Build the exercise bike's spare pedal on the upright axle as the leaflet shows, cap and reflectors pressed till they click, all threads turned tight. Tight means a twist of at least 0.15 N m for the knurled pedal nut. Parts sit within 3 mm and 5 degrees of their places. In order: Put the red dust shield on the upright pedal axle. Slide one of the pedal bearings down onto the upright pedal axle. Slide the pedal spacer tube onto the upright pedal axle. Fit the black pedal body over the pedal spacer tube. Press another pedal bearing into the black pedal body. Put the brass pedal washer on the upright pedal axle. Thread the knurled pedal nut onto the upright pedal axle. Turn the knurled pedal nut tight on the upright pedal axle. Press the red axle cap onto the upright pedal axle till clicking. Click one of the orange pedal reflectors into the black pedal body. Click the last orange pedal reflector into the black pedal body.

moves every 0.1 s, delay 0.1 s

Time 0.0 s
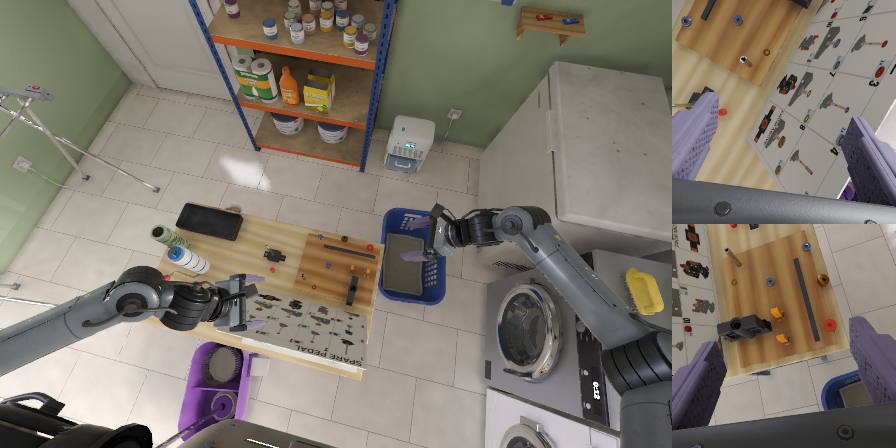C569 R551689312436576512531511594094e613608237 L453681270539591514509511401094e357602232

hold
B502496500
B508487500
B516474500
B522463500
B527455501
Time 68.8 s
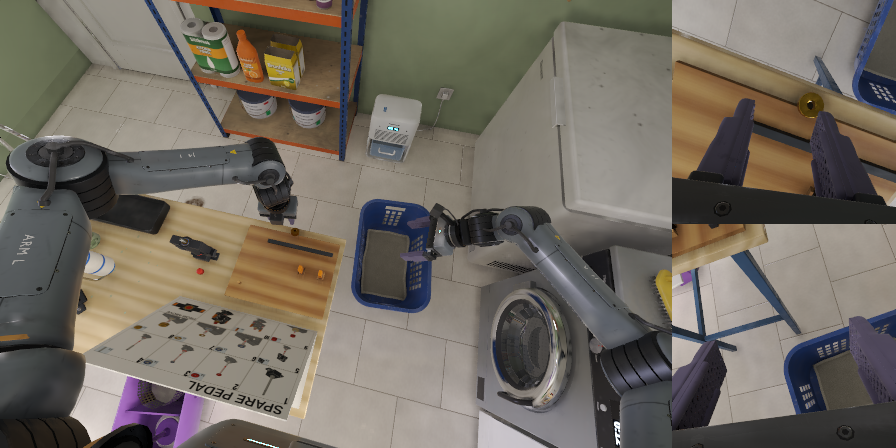C569 R550689309436576512530511595094e612608234 L464692327493600506600508494044e410586299

L512530499
L503524497
L499515497
L499507499
hold
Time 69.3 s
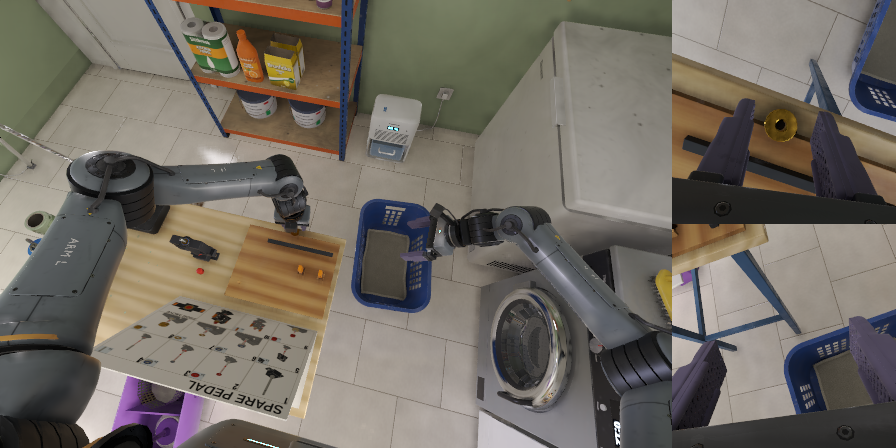C569 R550689309436576512530511595094e612608234 L467703326493600507600508494044e416592298

hold
L500504499
L500509498501500500500
L499510497
L499508498
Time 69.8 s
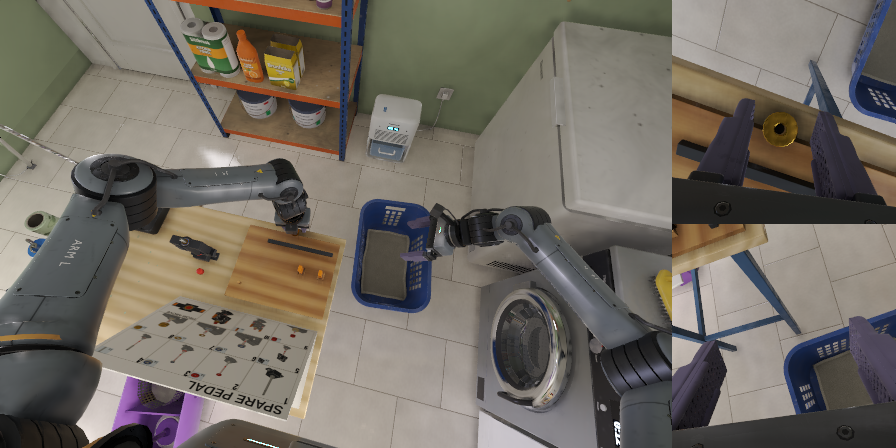C569 R550689309436576512530511595094e612608234 L467706325493599508600508494044e416593298

L499504500
L500501501501500499500
hold
L499500499500500500473
hold
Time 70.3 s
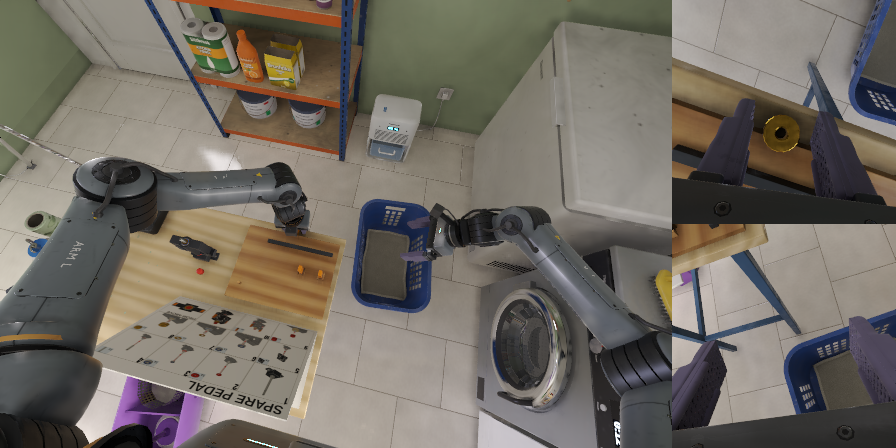C569 R550689309436576512530511595094e612608234 L467707325494599508600507494044e415595297

hold
hold
hold
hold
hold
L500500500500500500492
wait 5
L496491499501498500500
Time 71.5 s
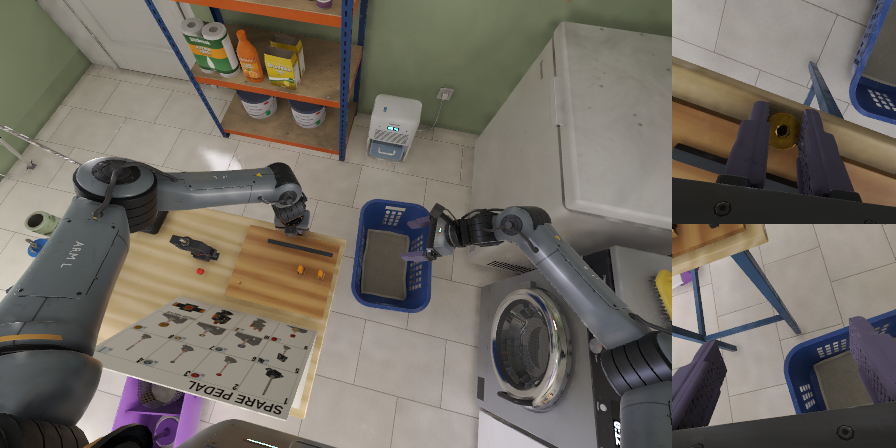C569 R550689309436576512530511595094e612608234 L466707325493599508600507494024e415595297

L490483498502494501500
L480481496503489502500e482487500
L471482493504486503500
L468481492505484503500
L468482492506483503500
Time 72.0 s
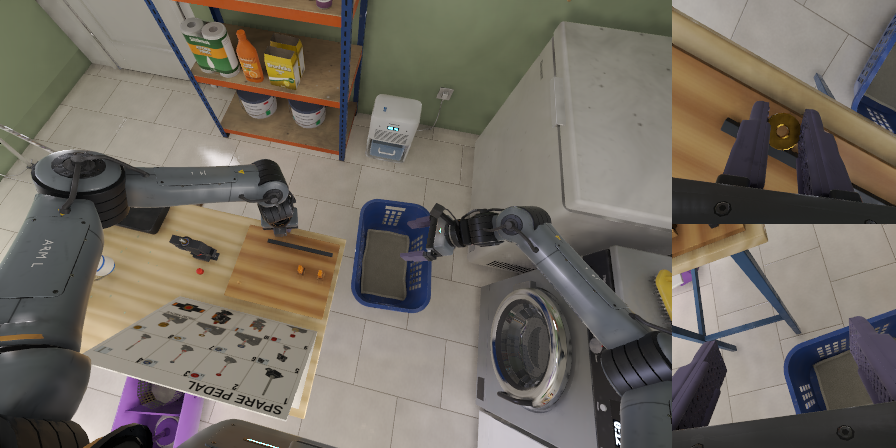C569 R550689309436576512530511595094e612608234 L454697322488598513598510516024e404589296

L469482493506484503500
L469482492505484503500
L468482492505483503500
L468482492505484503500
L468482492505484503500e484483495
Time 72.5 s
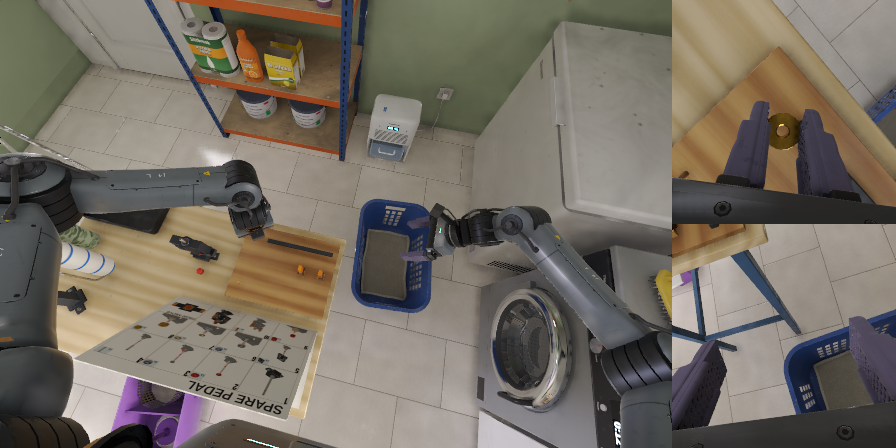C569 R550689309436576512530511595094e612608234 L437687318477596518587512547024e391584291

L468482492506483503500e487476498
L468482492506483503500e488477497
L468482491505484503500e488480495
L468482491505484503500e487480494
L468482491505483503500e487482493
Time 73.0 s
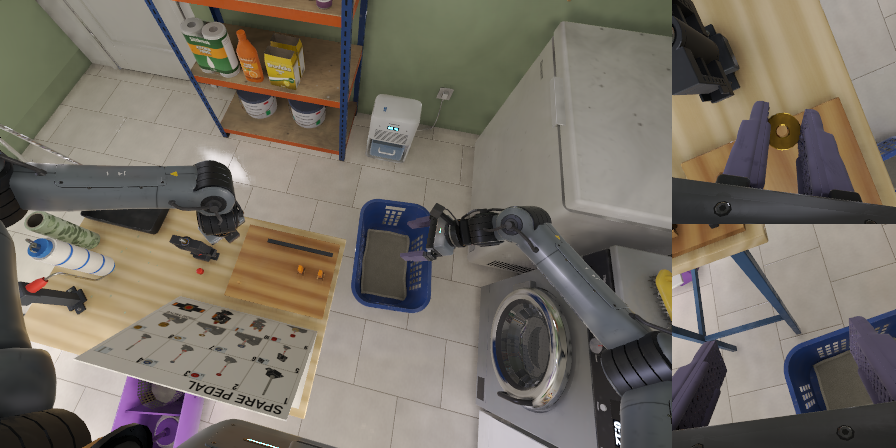C569 R550689309436576512530511595094e612608234 L419677313466592520568509573024e383572288

L468482491505483503500e487483492
L468482491505484503500e486485490
L469482491505484503500e487485490
L470483491505484503500e488487489
L473489493505485503500e490492490
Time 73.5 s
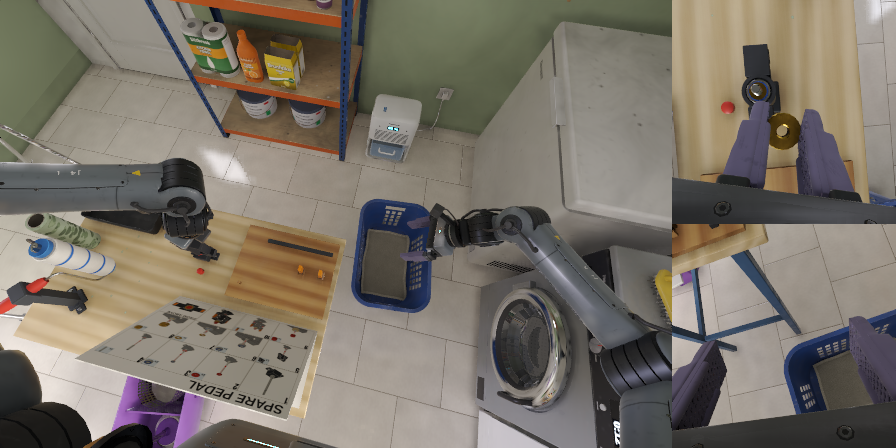C569 R551689311436576512530511595094e613607236 L403667310456588517541503591024e377563284

L478496494504488502500e492498493
L487504496502493501500e497501498
L495509499
L499508500
hold
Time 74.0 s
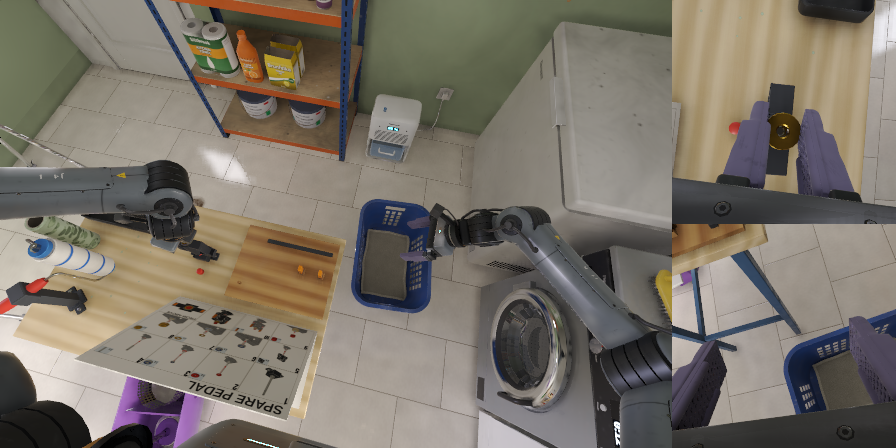C569 R551689311436576512530511595094e613608236 L396668308452587514529500596024e375563282

hold
hold
L501502500
L501505500
L501506500
L501505500
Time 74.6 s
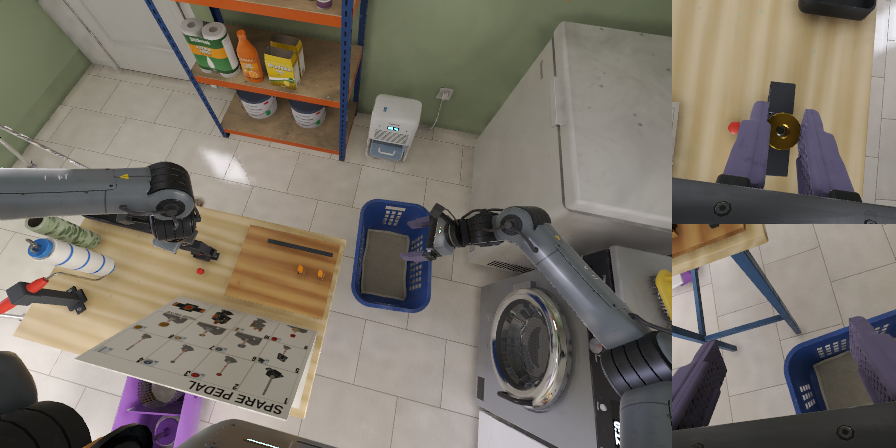C569 R551688311436576512530511595094e613607236 L397670308452587515530500596024e376564283

L500503500
hold
hold
hold
L500503500
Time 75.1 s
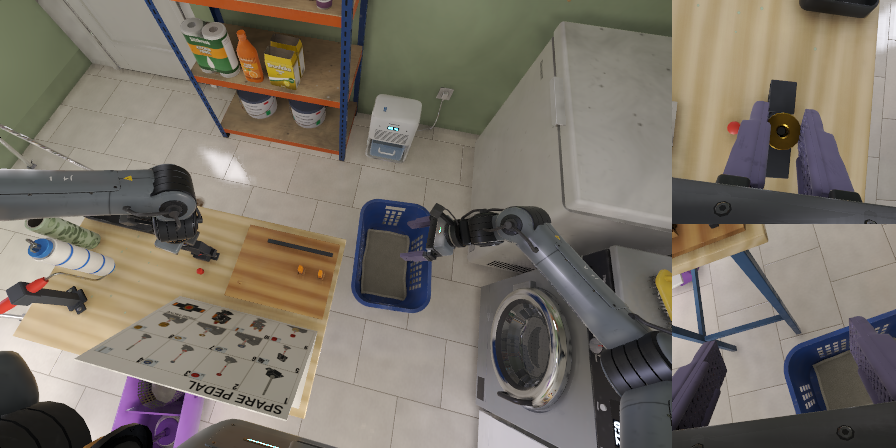C569 R551688311436576512530511595094e613607236 L397671308453587515530500596024e376565283

L500507500
L500507500
L500506500500502500500
L501504500500508499500
L501501501500515500500
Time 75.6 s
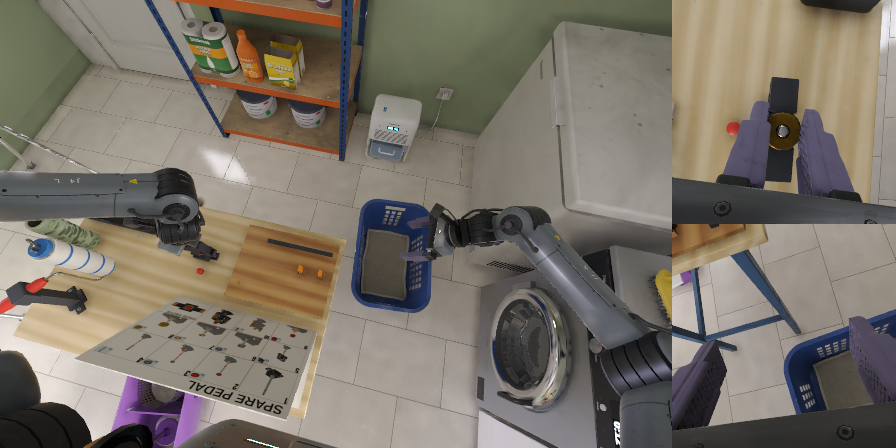C569 R551688311436576512530511595094e613607236 L397674308454587517535500594024e375566283

L501501501500517500500
L501501501500518499500
L501501501500518500500e481506478
L501501501500517500512
L501500501500510500500e486506483
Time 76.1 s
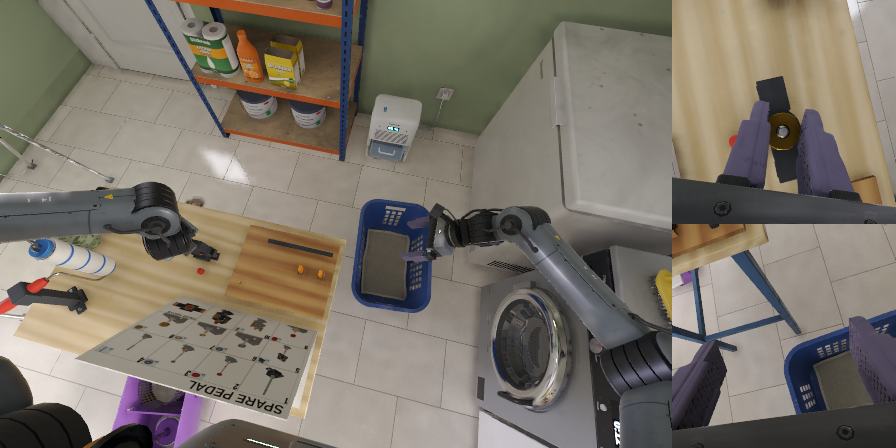C569 R551689311436576512530511595094e613607236 L397674308462587532564500577024e367568273

L500500500500503500500
hold
hold
L500500500
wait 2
L500502500496500496500
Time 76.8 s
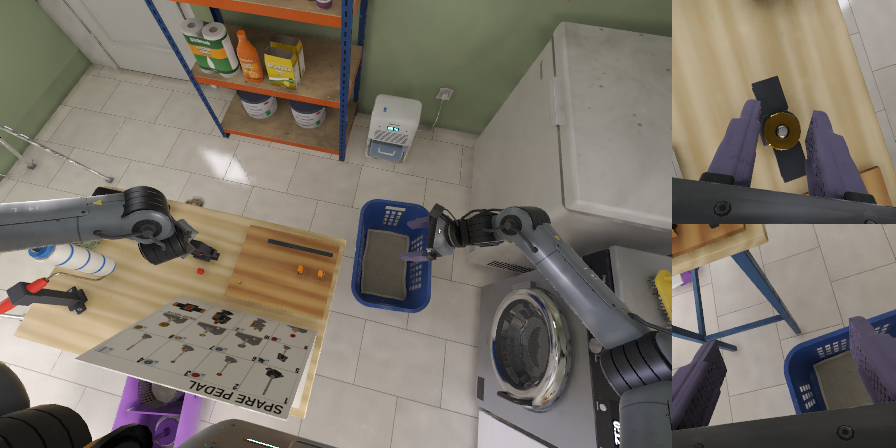C569 R551689311436576512530511595094e613608236 L397674308462587533566500575036e365569271

L501502499492500491500e486501479
L501501499491500489500
L501502499491501489500e488501480
L502501500491501489500
L501501499490500489500
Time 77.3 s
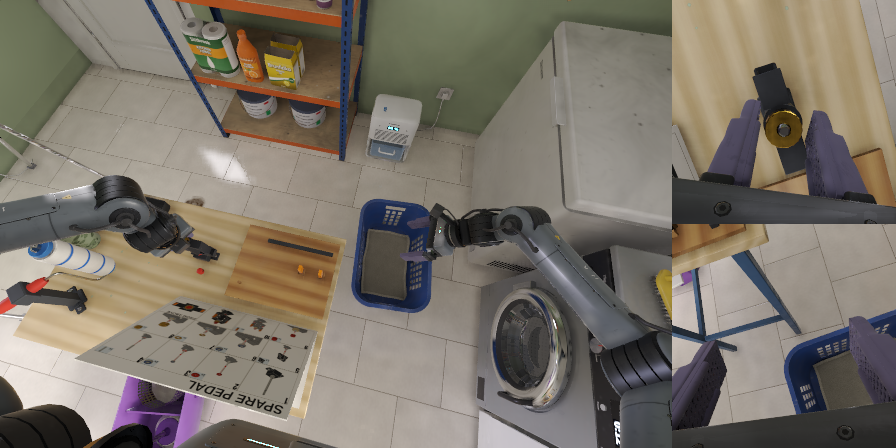C569 R550689309436576512530511595094e612608234 L396675306478596519566500575036e357569259

L501501499490500489500
L501501499491500489500
L502500499492500490500
L501500499493496492500
L500500500497478496500
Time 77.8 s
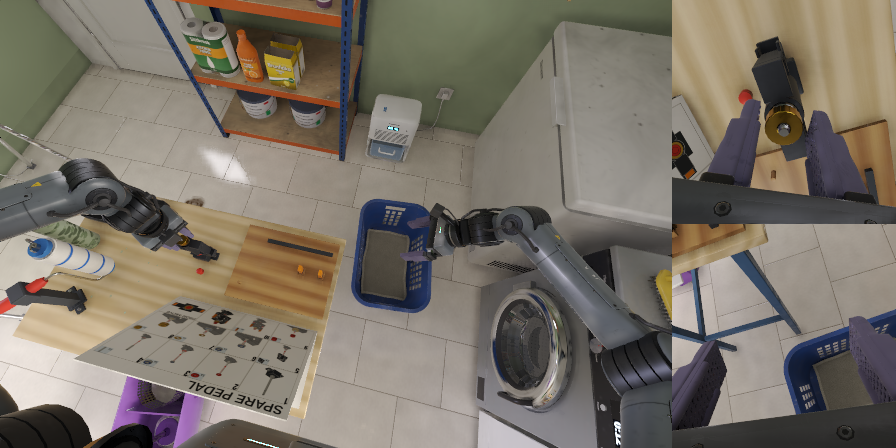C569 R550689309436576512530511595094e612608234 L397676305498600502566500575036e356569257

L500500500499458499500
L501501499500450500500
L500500499500449500500
L500500500500449500500
L500500500500449500500
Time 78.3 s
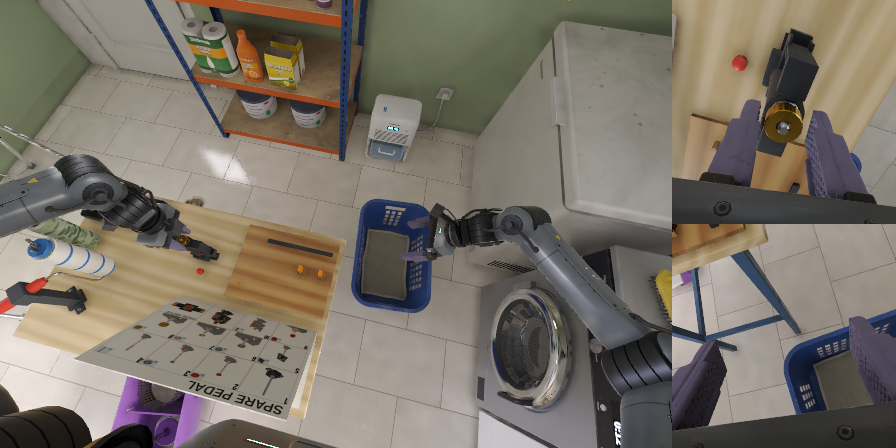C569 R550689309436576512530511595094e612608234 L397676305500600500489500599036e356569256

L500500500500448500500
L500500500500448500500
L500500500500449500500
L500500500500449500500e500498502
L500500500500448500500
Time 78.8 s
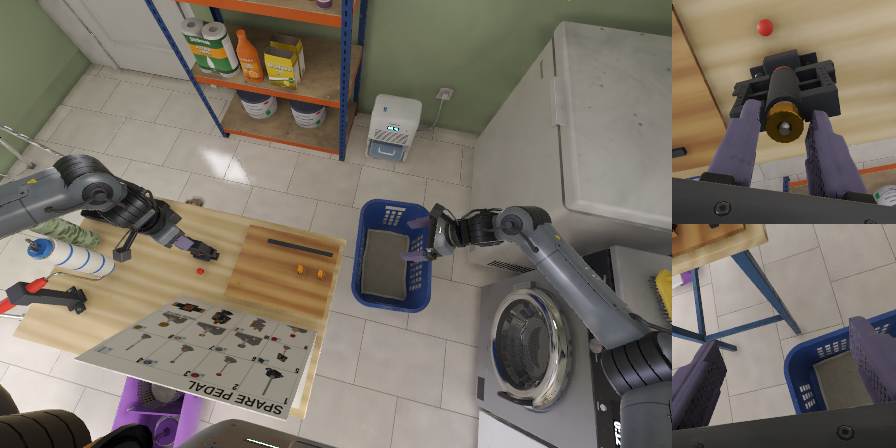C569 R550689309436576512530511595094e612608234 L397676305500600500411500545036e356570256

L500500501500448500481
L499500499499449500500
L500500500500456500500
L500500500500492500500
L500500500500531500500
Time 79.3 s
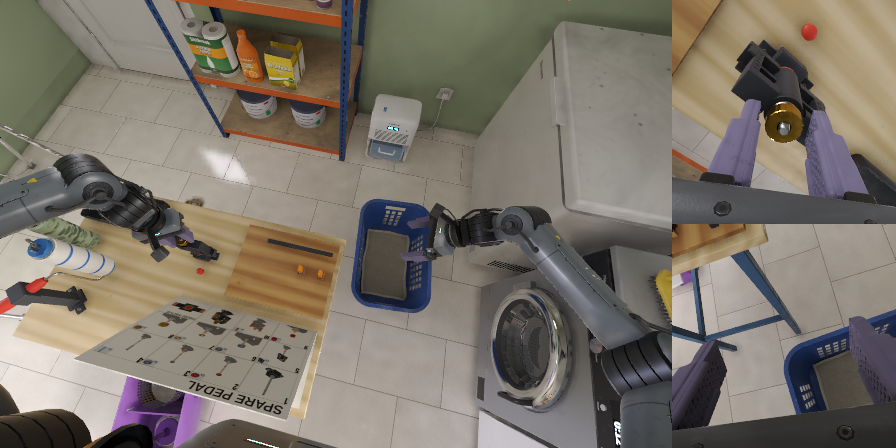C569 R550689309436576512530511595094e612608234 L397676305500600500407500462030e356570256

L500500500500548500500
L500500500500551500500
L500500500500551500500e500498501
L500500500500551500500
L500500500500551500500
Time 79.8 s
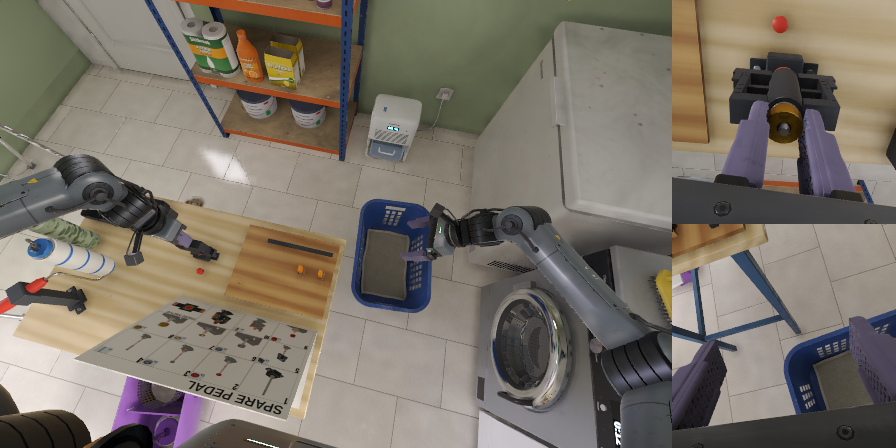C569 R550689309436576512530511595094e612608234 L397676305500600500409500541026e356570256

L500500500500551500500
L500500500500551500500
L500500500500551500500e500497502
L500500500500551500500
L500500500500551500500
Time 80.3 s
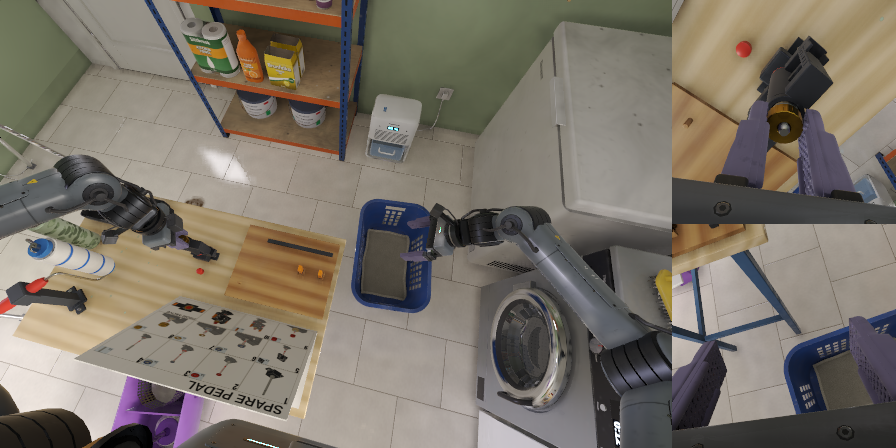C569 R550689309436576512530511595094e612608234 L397676305500600500494500600026e356569256

L500500500499551500500
L500500500499551500500
L500500500500551500500
L500500500500551500500
L500500500500551500500
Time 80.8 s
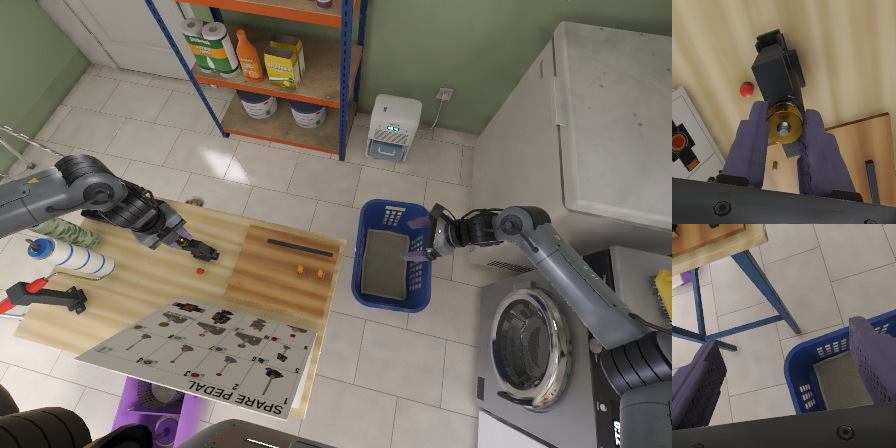C569 R550689309436576512530511595094e612608234 L397676305500600500580500561026e356569256

L500500500500552500500e500497502
L500500500500551500500
L500500500500551500500
L500500500500551500500
L500500500500551500500
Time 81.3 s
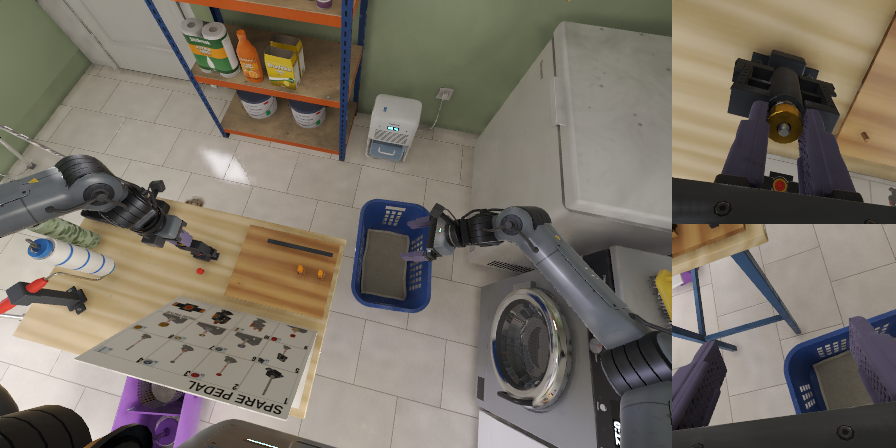C569 R550689309436576512530511595094e612608234 L397676305500600500594500467026e356569257

L500500500500551500500
L500500500500551500500
L500500500500551500500e500497502
L500500500500551500510
L500500500500551500500
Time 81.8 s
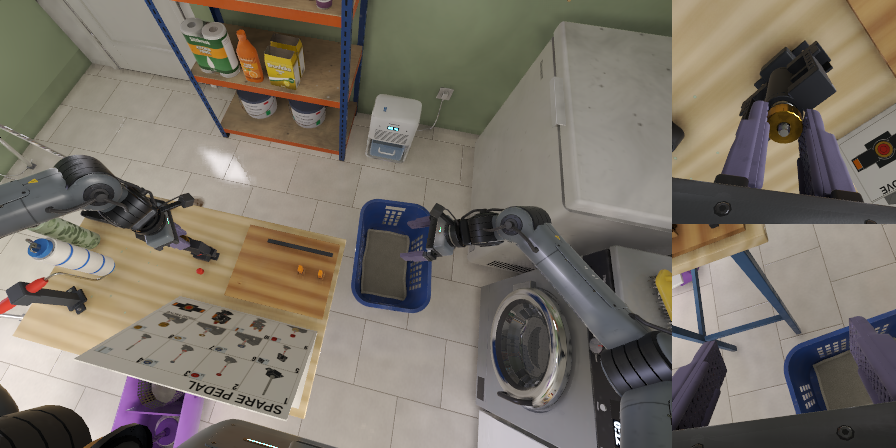C569 R550689309436576512530511595094e612608234 L397676305500600500525500403026e356568257

L500500500500548500500
L500500500500529500500
hold
L500500500499501500500
hold
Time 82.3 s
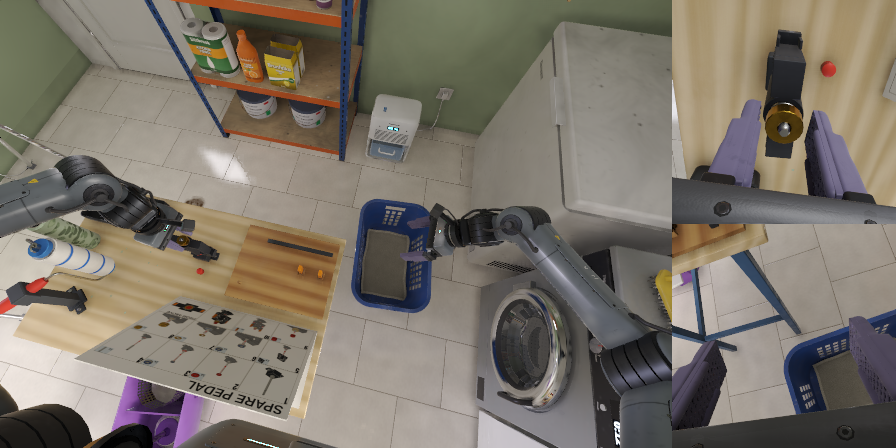C569 R551689311436576512530511595094e613607236 L398676307500600500470500405036e358568259

L500500500500500500500
L500500500
hold
hold
L500500500500478500500
L500500500500455500500
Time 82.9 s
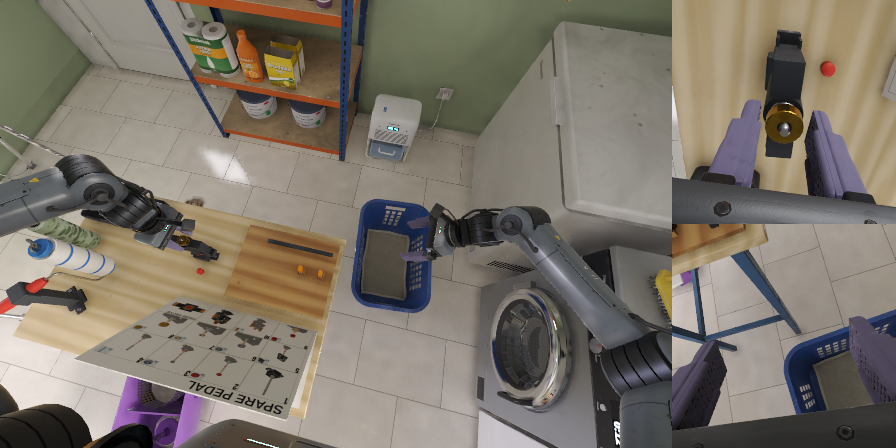C569 R551688311436576512530511595094e613607236 L398676307500600500474500403036e358568259

L500500500500448500500
L500500500500447500500e499498501
L500500500500447500500
L500499501500448500500
L500500500500447501500
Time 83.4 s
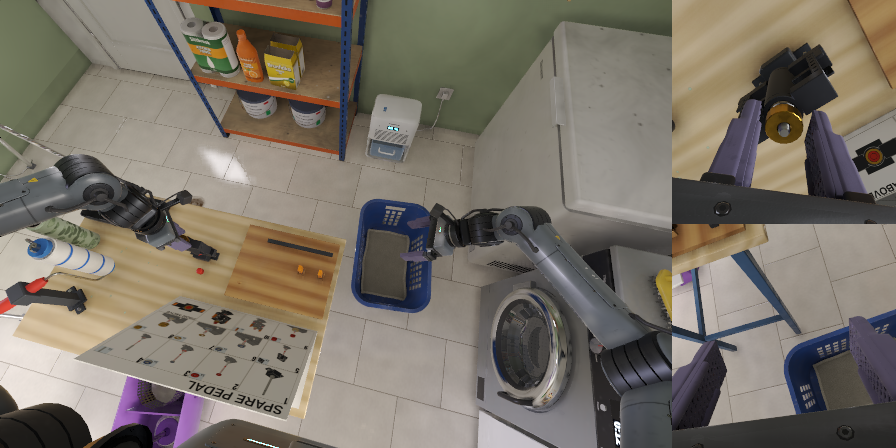C569 R550689309436576512530511595094e612608234 L397676305500600500568500426036e356568257

L500500500500447501500
L501500500500448500500
L500500499500448500500
L499500500500447500500
L500500500500447500500e500498502
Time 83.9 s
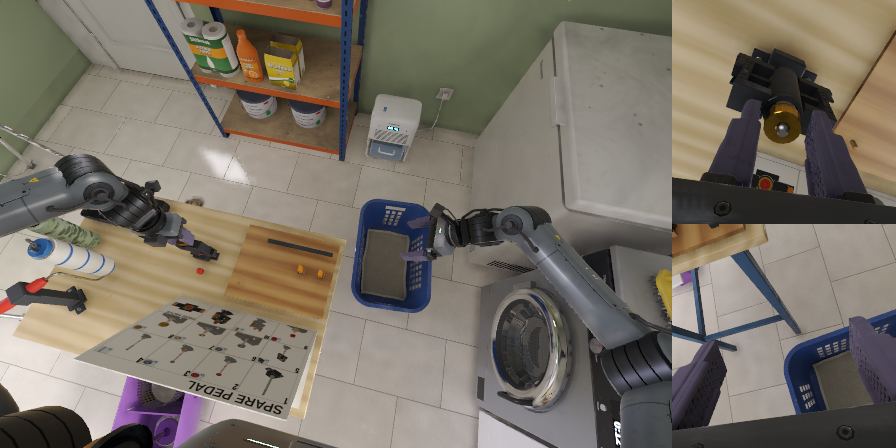C569 R550689309436576512530511595094e612608234 L397676305500600500598500518036e356569256

L500500500500447500500
L500500501500448500500
L500501499500448500500
L500500500500448500500
L500500500500447500500
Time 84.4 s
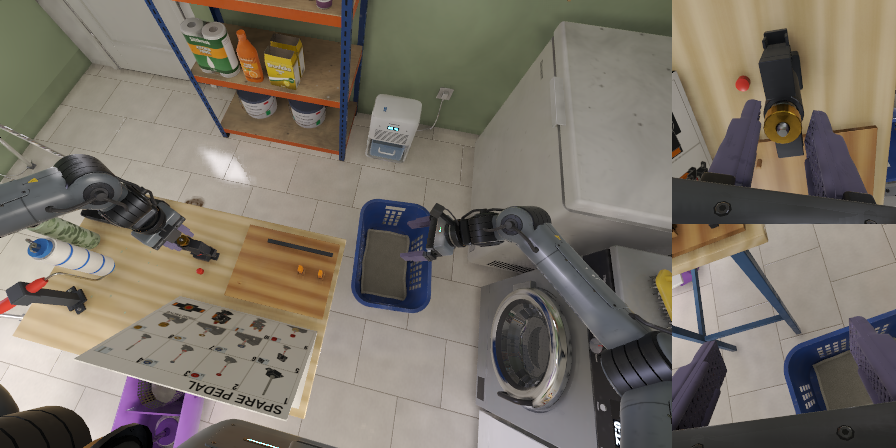C569 R550689309436576512530511595094e612608234 L397676305500600500536500593036e356569256

L500500500500447500500
L500500500500448500500
L500500500499447500500
L500500500499447500500e500498502
L500500500500448500500
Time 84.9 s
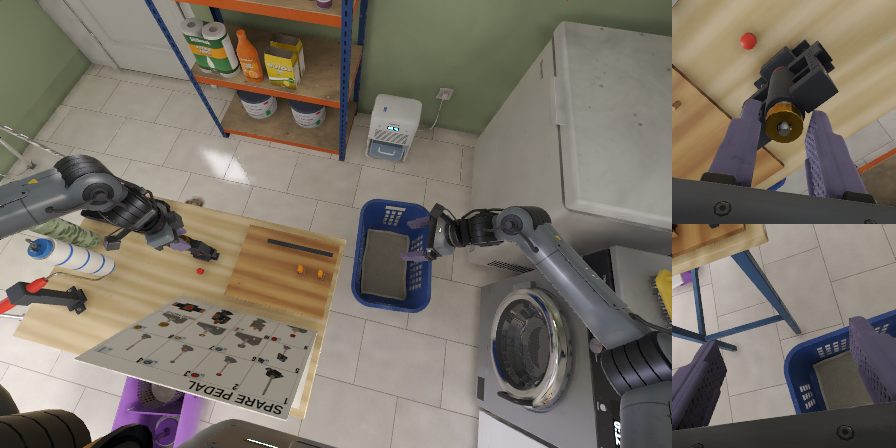C569 R550689309436576512530511595094e612608234 L397676305500600500439501579036e356570256

L500499500500448500500
L500500499500447500500
L500500500500447500500
L500500500500448500482
L500500500500447500500
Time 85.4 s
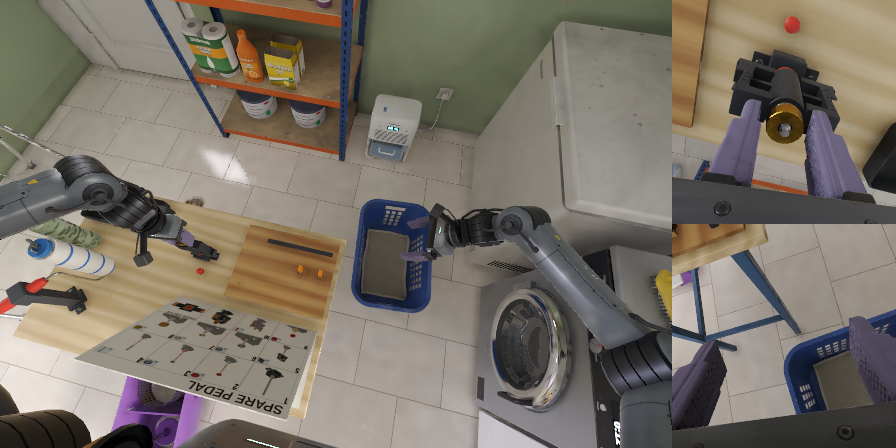C569 R550689309436576512530511595094e612608234 L397676305500600500400500490036e356570256

L500500500500455500500e500498502
L500500500500492500500
L500500501500531500500
L500500501500547500500
L500500501500550500493
